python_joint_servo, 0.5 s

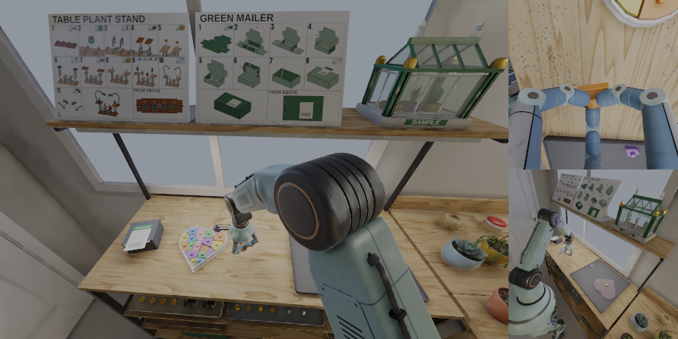R joints -33 35 99 -5 42 62, 427 283 82, -1 -1 -100, 91 -42 0, 9, tips 0 -13 132, 11 6 132, -11 5 132. Torso joints 313. Base. Camera 57 216 722, 81 5 -58, 6 -100 0
arm.servo_j([-0.582, 0.616, 1.729, -0.079, 0.739, 1.077])
arm.gripper.move(0.009)
arm.move_thumb(0.000, -0.013, 0.132)
arm.move_index(0.011, 0.006, 0.132)
arm.move_middle(-0.011, 0.005, 0.132)
torso.move(0.313)
base.move(0.000, 0.000, 0.000)

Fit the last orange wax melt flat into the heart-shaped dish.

arm.servo_j([-0.765, 0.885, 1.245, -0.079, 0.954, 1.444])
arm.gripper.move(0.000)
arm.move_thumb(0.000, -0.008, 0.129)
arm.move_index(0.003, 0.002, 0.127)
arm.move_middle(-0.003, 0.002, 0.127)
